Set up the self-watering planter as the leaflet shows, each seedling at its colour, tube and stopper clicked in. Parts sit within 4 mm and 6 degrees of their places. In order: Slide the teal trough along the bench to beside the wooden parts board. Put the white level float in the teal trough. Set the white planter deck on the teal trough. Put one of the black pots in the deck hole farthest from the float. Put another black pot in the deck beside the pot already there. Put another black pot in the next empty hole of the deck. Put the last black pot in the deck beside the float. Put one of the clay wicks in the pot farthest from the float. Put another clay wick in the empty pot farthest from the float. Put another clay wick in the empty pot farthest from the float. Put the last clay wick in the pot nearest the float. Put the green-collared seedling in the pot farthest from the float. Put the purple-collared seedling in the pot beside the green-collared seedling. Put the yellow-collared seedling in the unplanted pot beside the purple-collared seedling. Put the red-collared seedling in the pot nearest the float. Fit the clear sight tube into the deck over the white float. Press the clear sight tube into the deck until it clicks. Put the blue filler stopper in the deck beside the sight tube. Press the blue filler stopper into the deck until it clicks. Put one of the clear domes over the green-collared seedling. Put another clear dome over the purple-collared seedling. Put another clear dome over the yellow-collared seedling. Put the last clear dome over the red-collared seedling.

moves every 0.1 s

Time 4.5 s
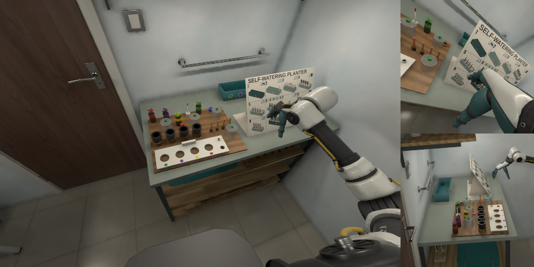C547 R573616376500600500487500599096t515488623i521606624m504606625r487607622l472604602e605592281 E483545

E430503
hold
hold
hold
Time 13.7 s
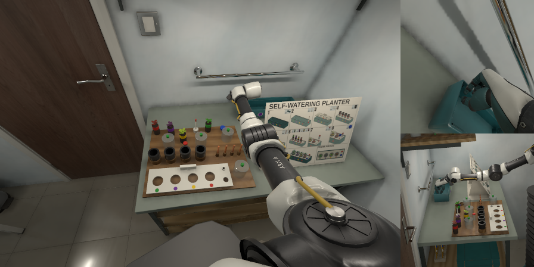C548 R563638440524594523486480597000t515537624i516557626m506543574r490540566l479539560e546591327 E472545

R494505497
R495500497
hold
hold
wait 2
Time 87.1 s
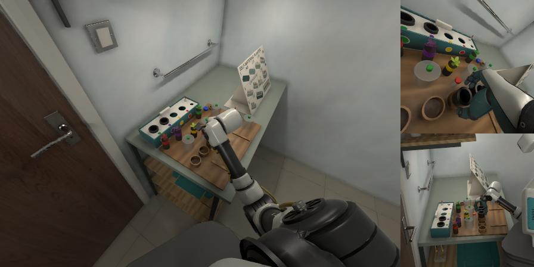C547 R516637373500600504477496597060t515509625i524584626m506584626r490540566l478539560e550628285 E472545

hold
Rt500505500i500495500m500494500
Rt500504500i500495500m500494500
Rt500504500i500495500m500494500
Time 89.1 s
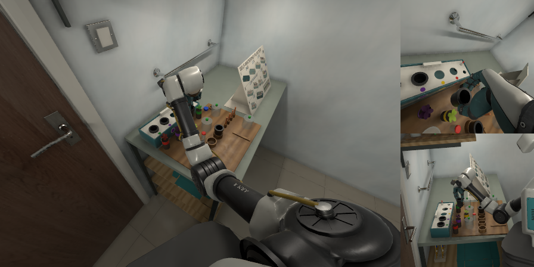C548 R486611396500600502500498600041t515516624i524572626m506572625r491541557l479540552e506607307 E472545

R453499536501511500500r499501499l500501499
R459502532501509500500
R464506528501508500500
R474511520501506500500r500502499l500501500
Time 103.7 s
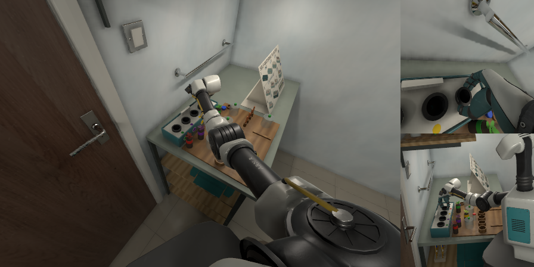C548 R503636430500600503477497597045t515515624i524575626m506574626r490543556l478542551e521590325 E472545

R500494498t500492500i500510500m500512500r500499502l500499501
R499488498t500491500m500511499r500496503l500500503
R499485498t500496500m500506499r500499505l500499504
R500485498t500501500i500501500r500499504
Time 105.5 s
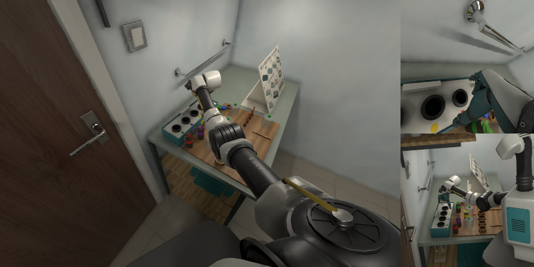C548 R503631429500600503477497597071t515488623i515606624m506543577r490540566l478539559e521590325 E472545

Rt500502501i500499501
R501493498t500518502i500489502
R503484498t500517502i500489502
R511478498501501500500t500513500i500488500
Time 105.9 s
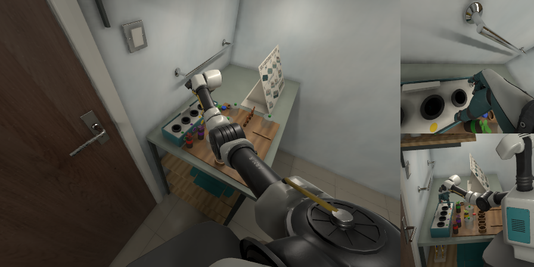C548 R504629429500600503477497597053t515502625i515594627m506544574r490540566l478539559e521590326 E472545

R521478498t500508499
R535484497501502500500t500510499i500498498
R547491497501502500500t500514500i500492499
R554496497501503501500t500512500i500488500
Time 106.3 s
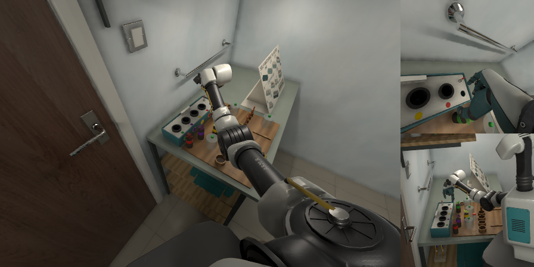C548 R516623429501600504479496598037t515514624i515588625m506544574r490540566l478539559e530593326 E472545

R556498497501503501500t500510500i500488500
R556498497t500508500i500488500
R555498497501502500500t500508500i500488500
R555497497501503500500t500507500i500488500
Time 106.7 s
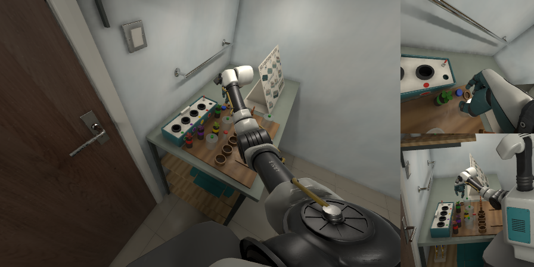C548 R538624429500600506483495598018t515525624i515572626m506544574r490540566l478539559e544595324 E472545

R556498497501503500500t501505499i501493499
R555498497501503500500t502523492i503477492m500500498r500500498l501500498
R555498497501503500500t501507498i501491498m500500499r500500499l501500500
R554498496501503500500t502519493i503480492m500500498r500500498l500500498
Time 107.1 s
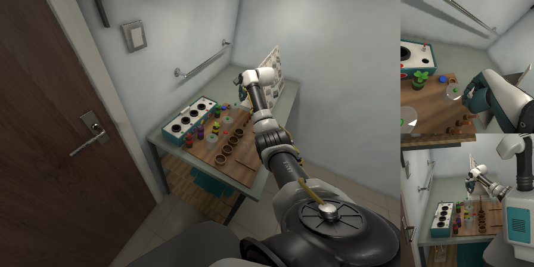C548 R560624429500600507487493599000t516541621i517553621m506544573r490540565l479539558e558593323 E472545

R551498497501503500500t499497502i499502502m500500501r500500501l500500501
R542497497501502500500t500501500i500500501m500500498r500501498l500500498
R530497497501501500500t499489504i498511504m500500502r500500502l500500502
R516497497501501500500
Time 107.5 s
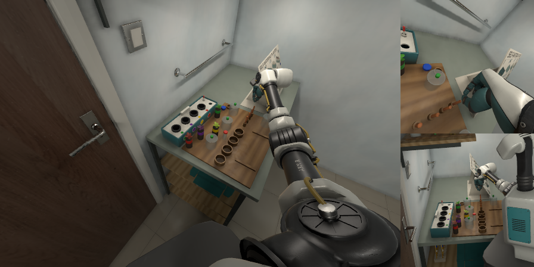C548 R577623428500600508489492599000t516539622i516555624m506544572r490541564l479539558e566589322 E472545

R507498498501501500500l500500502
hold
Rt500499500
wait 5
R499498497
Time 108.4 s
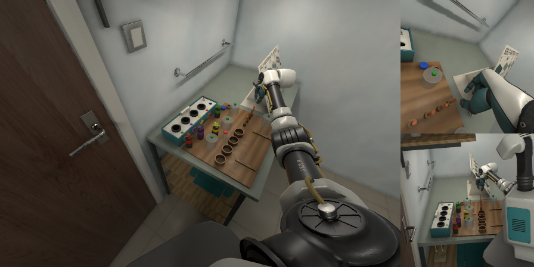C548 R579624428500600508490492599008t515530625i515563626m506544574r490540566l478539560e567588322 E472545

hold
R499497497
hold
hold
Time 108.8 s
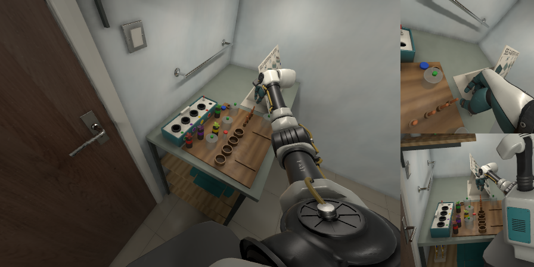C548 R578623428500600509490492599008t515530625i515563626m506544574r490540566l478539560e568589322 E472545

R500499498
R500501498500502500500
R499503498501505501500
R499506498501507501500
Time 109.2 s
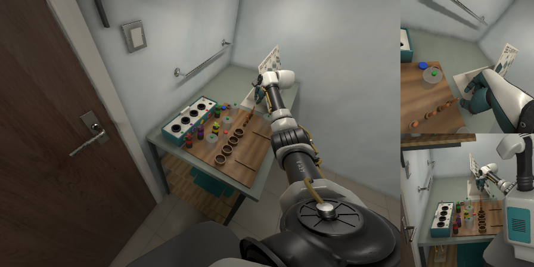C548 R578625428499600509495491599008t515530625i515563626m506544574r490540566l478539560e567590321 E472545

R500509499500508500500
R500514499500507500500
R499517499500505500500
R499517498
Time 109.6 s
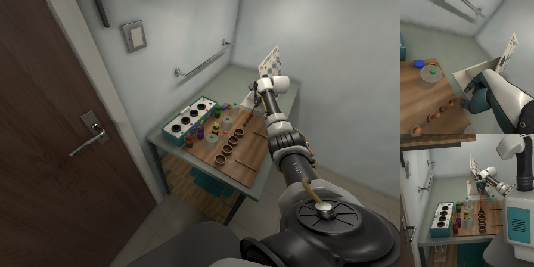C548 R579631428500600509503491600008t515530625i515563626m506544574r490540566l478539560e566592321 E472545

R499514498
R500508498
hold
hold
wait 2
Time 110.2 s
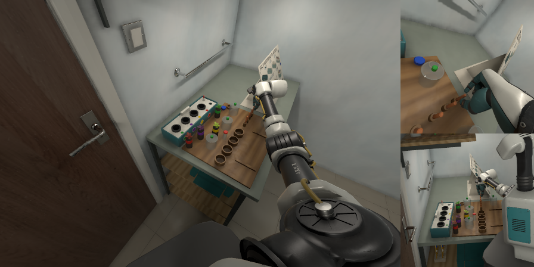C548 R579635429500600509503491600008t515530625i515563626m506544574r490540566l478539560e564593321 E472545

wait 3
R499498497t500506500i501494500
hold
Rt500506500i501494500
R500498498t500506500i501494500
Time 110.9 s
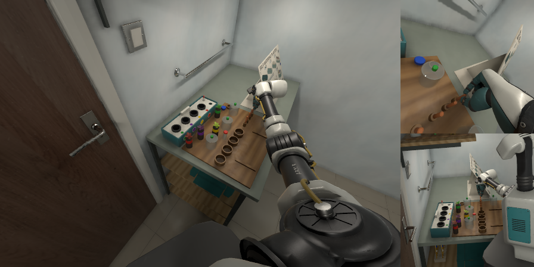C548 R579635428500600509503491600000t515536625i516557626m506544574r490540566l478539560e565593321 E472545

Rt500505500i501494500
Rt500504498i500496498
Rt501507497i501492496m500500497r500500497l501500497
hold
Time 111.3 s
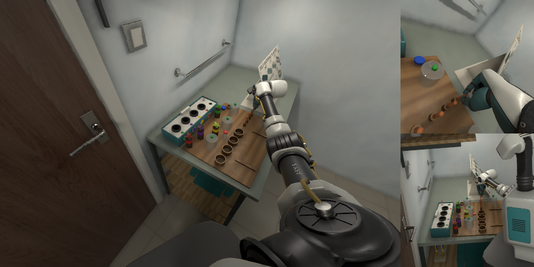C548 R579635428500600509503491600000t515537624i516555625m506544573r490540565l479539558e565593321 E472545

Rt501510497i502491497m500500497r500500497
R499496498i501491498m500500497r500500497l500500498
R499488498
R499477498m500500497r500500497l500500498
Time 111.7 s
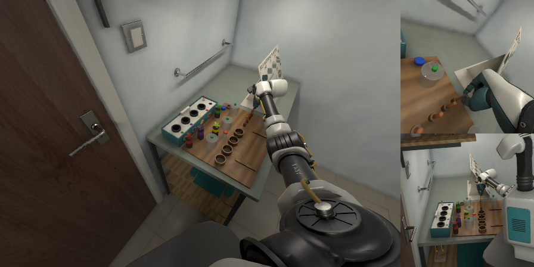C548 R579633428500600509503491600000t515537624i516556626m506544569r490540561l479539556e565593320 E472545

R498462498m500500497r500500497l501501498
R494453496500499500500
R484454492500497500500t501509498m500500497r500501498l500501498
R473465487500494500500
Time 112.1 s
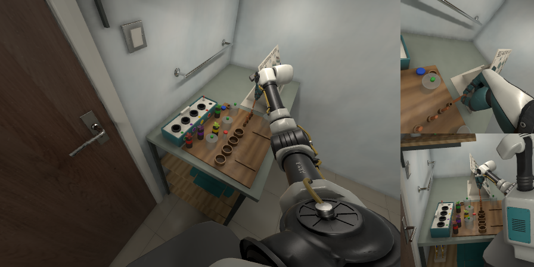C548 R575617427500600509501491600000t515537625i516555626m506544566r491540559l479540553e567591321 E472545

R459481482500491500500
R450491479500490500500r499501499l500501499
R445497477499489500500
R444498477500488500500
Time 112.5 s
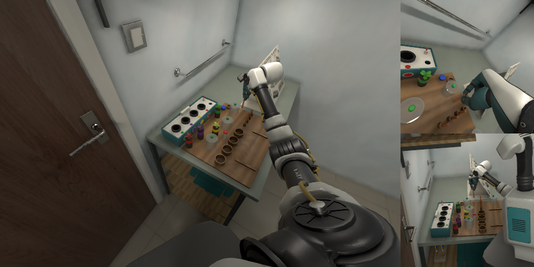C548 R556614419499600509487491599000t515537625i516555626m506544565r490541557l478541552e568597317 E472545

R445498477500488500500
R445499477500488500500
R445498477499488501500
R444498477499488501500
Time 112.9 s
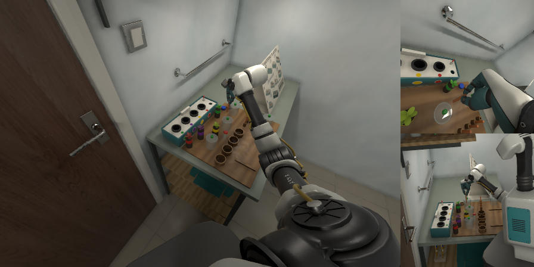C548 R534614410497600509471491595000t515537625i516555626m506544565r490541557l478542552e561604314 E472545

R444498477500488500500
R445498477500488500500
R445498477500488500500
R445498478500489500500
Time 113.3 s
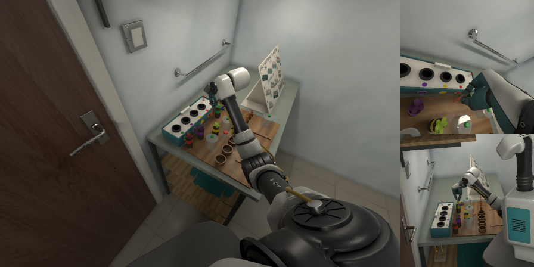C548 R513614402497600508456491589000t515537625i516555626m506544565r490541557l478542552e548610313 E472545

R444498477500489500500
R445498477500489500500
R444497477500488500500
R446498478500488500500
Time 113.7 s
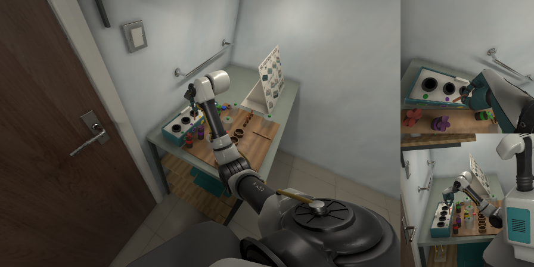C548 R491614393495600508443491582000t515537625i516555626m506544565r490541557l478542552e530613309 E472545

R447499478499489500500
R452499480499490500500
R461498484500492501500
R474498488500494501500
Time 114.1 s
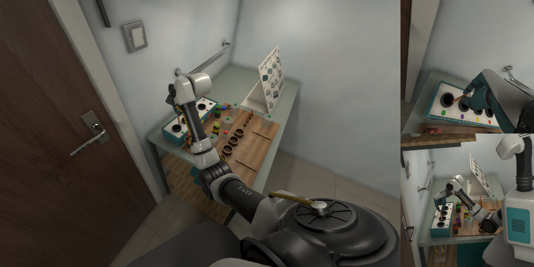C548 R475614386494600507433491574000t515537625i516555626m506544565r490541557l478542552e514613305 E472545

R487498493
R495498497500499500500
hold
hold
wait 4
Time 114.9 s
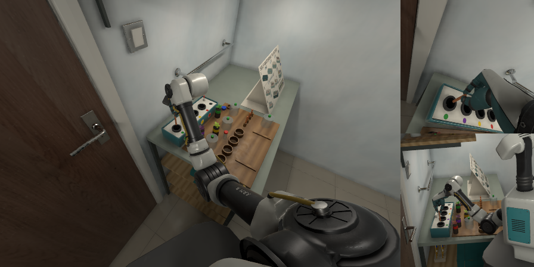C548 R472614385494600506432491573000t515537625i516555626m506544565r490541557l478542552e511613304 E472545

hold
R501499499
hold
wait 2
R499510499
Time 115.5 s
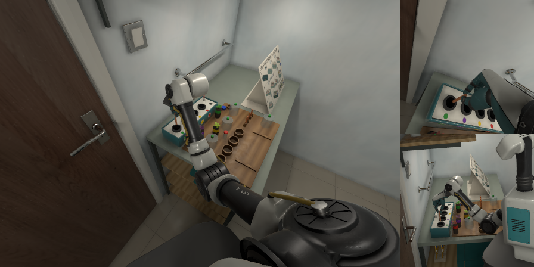C548 R473614385494600506432491573000t515537625i516555626m506544565r490541557l478542552e512613304 E472545

R499521498
R500530498
R500528498
R500521498
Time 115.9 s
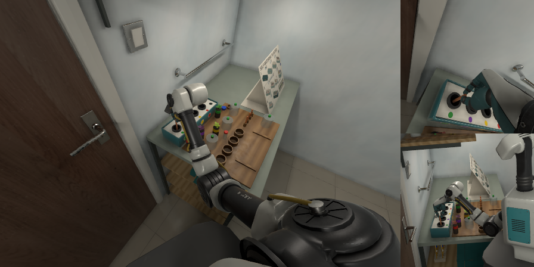C548 R473624385494600506432491573000t515537625i516555626m506544565r490541557l478542552e514617300 E472545

R500514498
R500509499
R500509499
R499509499
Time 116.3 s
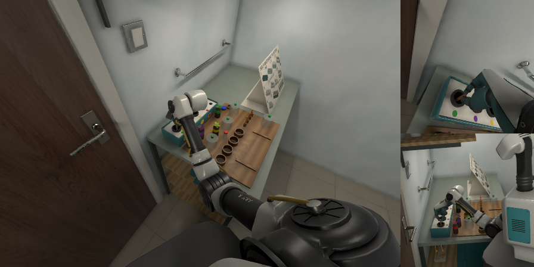C548 R473630385494600506432491573000t515537625i516555626m506544565r490541557l478542552e515618298 E472545

R499508499
R499505498
hold
hold
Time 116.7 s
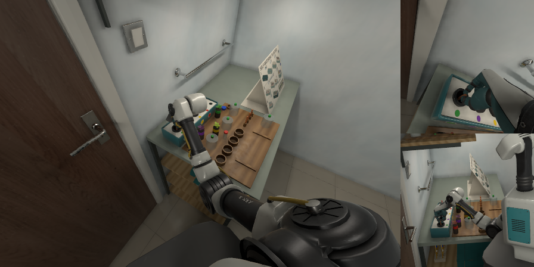C548 R472632385494600506432491573000t515537625i516555626m506544565r490541557l478542552e515619297 E472545

R500498499
hold
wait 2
R500501499
R500505499
